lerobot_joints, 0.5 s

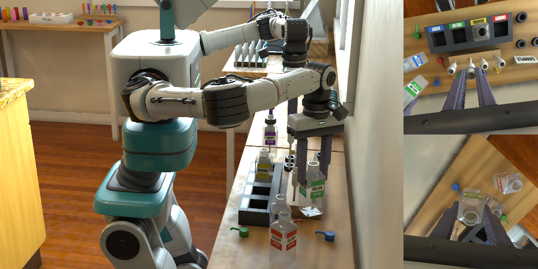R joints 109 46 -104 102 -78 88 -62, 462 -224 189, 0 0 -100, -90 -44 0, 49. L joints 103 10 -84 90 103 -98 77, 415 -16 250, 1 0 -100, 8 100 0, 19. Torso joints 361. Base. Camera 350 -1473 815, -12 92 -38, 99 12 -2
{"right_j1.pos": 109.1, "right_j2.pos": 46.4, "right_j3.pos": -103.8, "right_j4.pos": 101.7, "right_j5.pos": -77.5, "right_j6.pos": 87.7, "right_j7.pos": -62.4, "right_grip.pos": 38, "left_j1.pos": 103.5, "left_j2.pos": 9.8, "left_j3.pos": -83.7, "left_j4.pos": 89.6, "left_j5.pos": 102.8, "left_j6.pos": -98.3, "left_j7.pos": 76.8, "left_grip.pos": 15, "t1.pos": 361.3, "forward.pos": 0.0, "left.pos": 0.0, "turn_left.pos": 0.0}

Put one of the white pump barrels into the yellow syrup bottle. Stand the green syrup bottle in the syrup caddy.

{"right_j1.pos": 114.7, "right_j2.pos": 44.2, "right_j3.pos": -101.4, "right_j4.pos": 121.3, "right_j5.pos": -71.6, "right_j6.pos": 86.3, "right_j7.pos": -26.2, "right_grip.pos": 34, "left_j1.pos": 111.6, "left_j2.pos": 19.4, "left_j3.pos": -80.3, "left_j4.pos": 105.3, "left_j5.pos": 114.2, "left_j6.pos": -100.2, "left_j7.pos": 85.1, "left_grip.pos": 10, "t1.pos": 360.3, "forward.pos": 0.0, "left.pos": 0.0, "turn_left.pos": 0.0}
